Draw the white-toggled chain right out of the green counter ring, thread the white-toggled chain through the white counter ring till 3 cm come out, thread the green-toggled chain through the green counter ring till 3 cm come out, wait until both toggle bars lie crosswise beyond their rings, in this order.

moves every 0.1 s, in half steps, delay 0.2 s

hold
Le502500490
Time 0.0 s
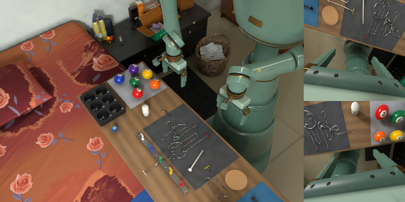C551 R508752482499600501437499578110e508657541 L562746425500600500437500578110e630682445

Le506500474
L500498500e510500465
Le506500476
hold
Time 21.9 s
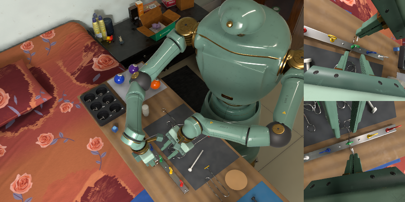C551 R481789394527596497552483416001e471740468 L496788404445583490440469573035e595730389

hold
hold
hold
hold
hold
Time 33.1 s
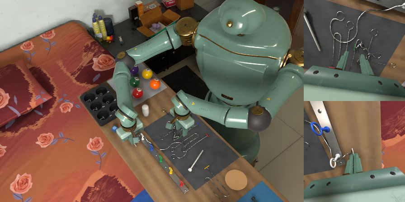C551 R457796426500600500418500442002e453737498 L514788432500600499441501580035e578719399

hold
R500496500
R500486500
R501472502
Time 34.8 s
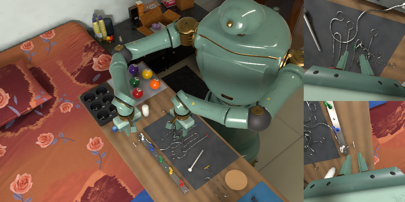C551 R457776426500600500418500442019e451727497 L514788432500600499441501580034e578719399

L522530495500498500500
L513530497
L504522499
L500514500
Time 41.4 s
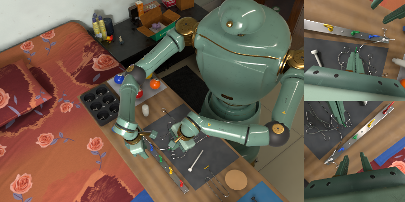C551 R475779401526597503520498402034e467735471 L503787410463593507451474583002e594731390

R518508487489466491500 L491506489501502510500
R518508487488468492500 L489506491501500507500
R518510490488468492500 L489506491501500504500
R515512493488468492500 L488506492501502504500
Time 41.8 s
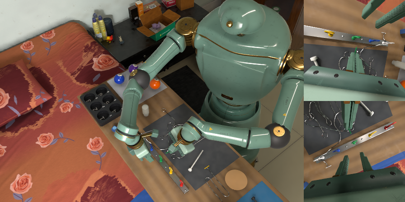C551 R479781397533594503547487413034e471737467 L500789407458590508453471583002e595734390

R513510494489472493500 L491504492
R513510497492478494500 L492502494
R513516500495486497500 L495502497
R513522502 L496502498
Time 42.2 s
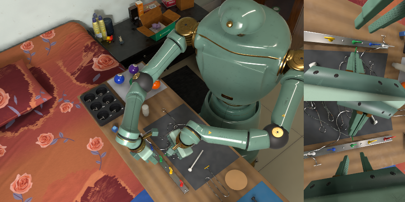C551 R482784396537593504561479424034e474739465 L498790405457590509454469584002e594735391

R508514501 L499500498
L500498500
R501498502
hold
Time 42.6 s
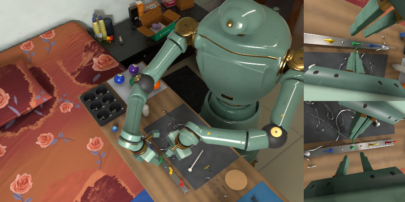C551 R484787396537593504563478425034e475741465 L498790404457590509454469584002e593736391

hold
hold
hold
hold
R507498505500500500491 L497498500
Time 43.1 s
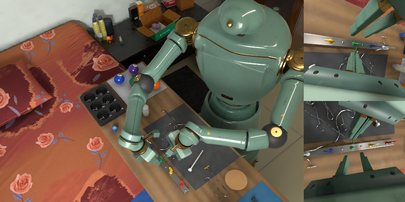C551 R484787396537593503563478425034e475741465 L498790404457590509454469584002e593736391

R514498507 L495496497
R514500507 L489494493
R511500507 L488494492
R508498506 L489494493
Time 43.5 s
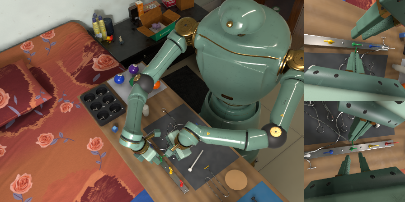C551 R485787397537593503563478425025e474742467 L497790404457590509454469584002e592735392

R505498503 L492494494
R504498502 L493494495
L495496497
hold
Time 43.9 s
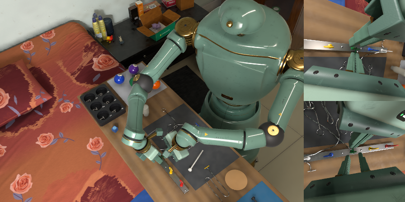C551 R487787398537593503562478425025e473743467 L494789402457590509454469584002e590735393

hold
hold
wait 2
R501498502500500500486
hold
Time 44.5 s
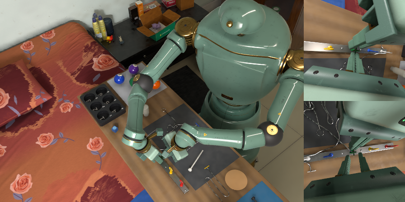C551 R487787398537593503562478425025e473743467 L494789402457590509454469584002e590735393

hold
hold
R500498500500500500488
hold
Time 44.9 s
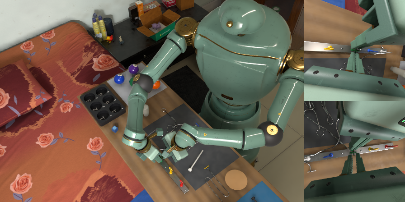C551 R487787398537593504562478425011e473743467 L494789402457590509454469584002e590735393

hold
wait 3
L501498502500500500533
hold
hold
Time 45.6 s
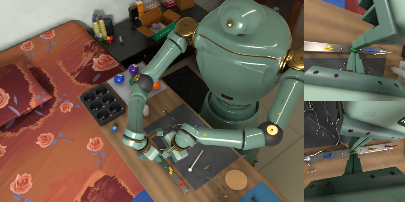C551 R487787398537593504562478425002e474743467 L494789402456590509454469584019e590735393

R501498502
R499496498 L500500500
R495496497
R488494492 L504496505
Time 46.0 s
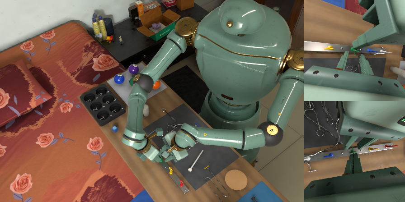C551 R487787397537593504562478425002e474743467 L494789402456590509454469584035e590735393

R481490487 L515492511
R479492484501508502500 L525484518
R477498485503522503500 L533476524
R474502488505532506500 L537470529
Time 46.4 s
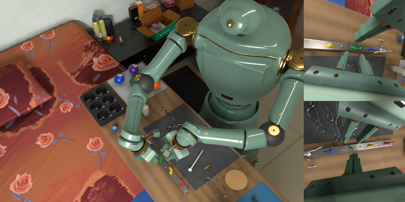C551 R483785395537593504561478424002e476739464 L497787404456590509454469583035e593734391

R475504489507534505500 L537464529
R481504490507534505500 L535462526
R482506491507534505500 L535460526
R482506494505534503500 L535458526
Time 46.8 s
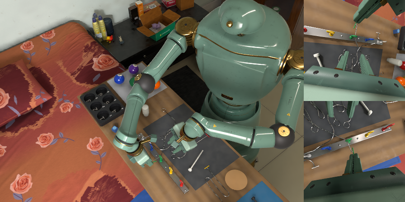C551 R478786392535594499540484410002e476738463 L505780409456589509454469583035e599730387

R485506494505534503500 L533458524
R488506495505534503500 L531456524
R489506496504534502500 L529456522
R490508498504534502500 L527460522
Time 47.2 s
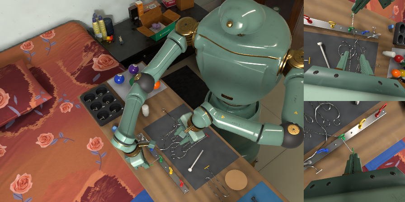C551 R474788391531595495516489402002e475738464 L512771414456589509454469583035e604724384

R492508499504536502500 L521468516
R494506500504536502500e485502516 L513480510499500498500
R496506501503534500500
R497506503503534500500
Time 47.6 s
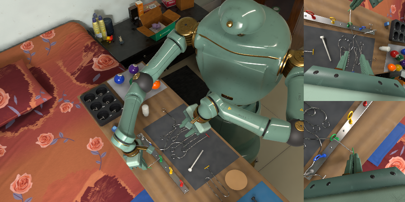C551 R472790390528596490489492401002e472739467 L516764418456590508454470583035e606718383

R498508504504534499500
R502508506503534497500
R504506507503534497500
R504506507503534497500
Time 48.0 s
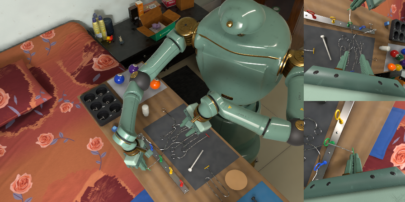C551 R472792391525596485463495407002e470741471 L516764418457590509454470583035e606718383

R505508509503536497500
R508506509503534497500 L501498502
R508504509502534496500
R512504511502534496500
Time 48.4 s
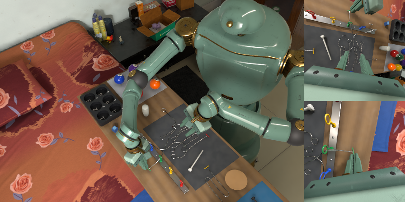C551 R473794392521596481440497420002e467743475 L516764418457590509454470583035e606718383

R513506512502534496500
R513504512500530497500
R512504514500520497500
R513502512500510497500
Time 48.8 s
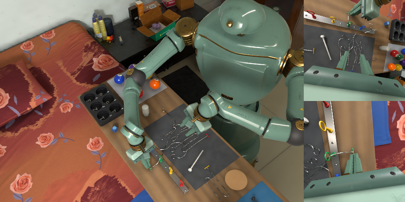C551 R476795395518595475421499439002e464745480 L516764418457590509454470583035e606718383

R512500511
R509500508
hold
hold
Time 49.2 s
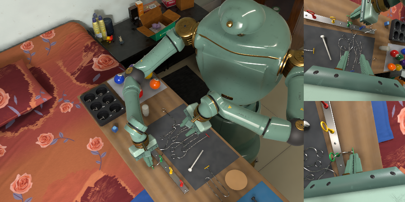C551 R478796397518595475419500442002e463746483 L516764418457590509454470583035e606718383

R501498502500502500500
hold
hold
R501500502500500500518 L500498500500500500515
hold
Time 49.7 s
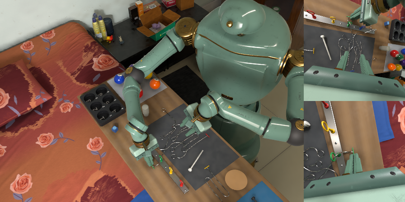C551 R478796397518595475418500442002e463746483 L516764418457590508454470583035e606718383

hold
R500498500
R500492500
R500484500
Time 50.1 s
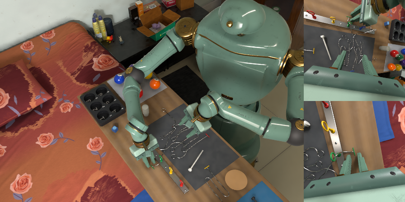C551 R478796397518595475418500442020e463746483 L516764418457590509454470583050e606718383

R501478502
R501476502
R500458500507500505500
R500430500519498513500
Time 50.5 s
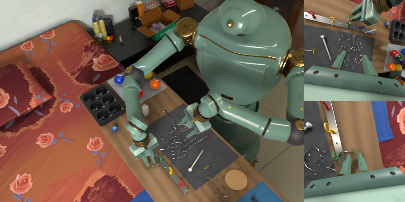C551 R478792397518595475418500442020e462744483 L516764418457590509454470583050e606718383

R501410502527498519500
R501406502528500521500
R501410502521500516530
R501420502512500508500
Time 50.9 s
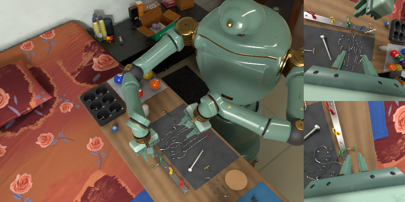C551 R478775397506599491419500442020e464730473 L516764418457590509454470583050e606718383

R501444502
R501474502
hold
R500498500
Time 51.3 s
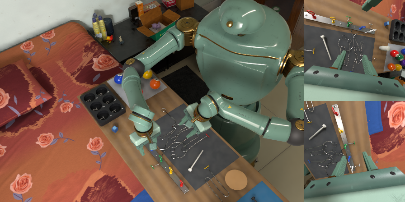C551 R478763397503600496418500442050e466721469 L516764418457590509454470583050e606718383

hold
hold
hold
hold
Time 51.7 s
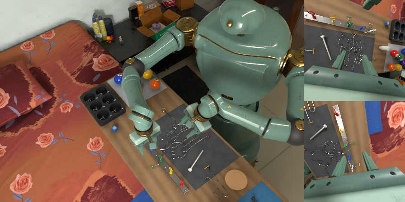C551 R478763397503600497418500442050e466721469 L516764418457590509454470583050e606718383

hold
hold
hold
hold
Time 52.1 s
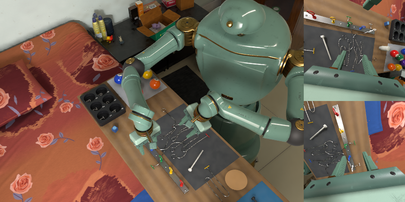C551 R478763397503600497418500442050e466721469 L516764418457590509454470583050e606718383

hold
hold
hold
hold
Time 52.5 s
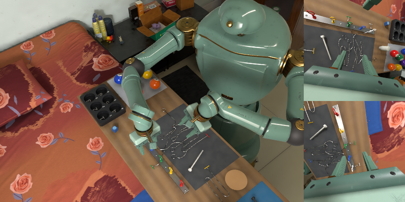C551 R478763397503600497418500442050e466721469 L516764418457590509454470583050e606718383

hold
hold
hold
hold
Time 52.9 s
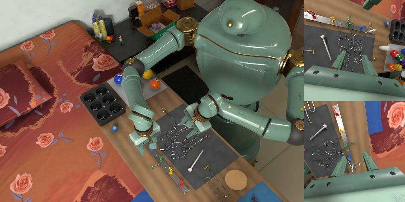C551 R478763397503600497418500442050e466721469 L516764418457590509454470583050e606718383

hold
hold
hold
hold
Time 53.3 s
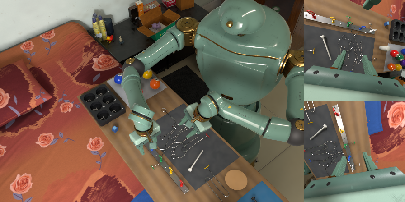C551 R478763397503600497418500442050e466721469 L516764418457590509454470583050e606718383

hold
hold
hold
hold
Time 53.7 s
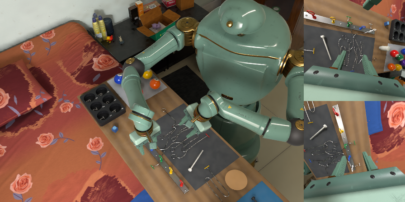C551 R478763397503600497418500442050e466721469 L516764418457590509454470583050e606718383

hold
hold
hold
hold
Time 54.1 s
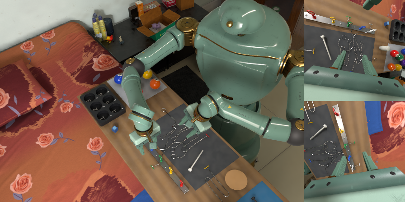C551 R478763397503600497418500442050e466721469 L516764418457590509454470583050e606718383

done
